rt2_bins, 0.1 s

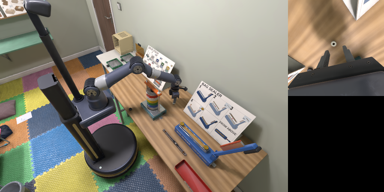R 624 -265 63, -1 0 -100, -44 -90 0, 45. Base. Camera -30 -898 1051, 34 60 -72, 83 -55 -6

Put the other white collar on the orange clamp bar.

0 131 129 123 129 128 129 151 128 128 128
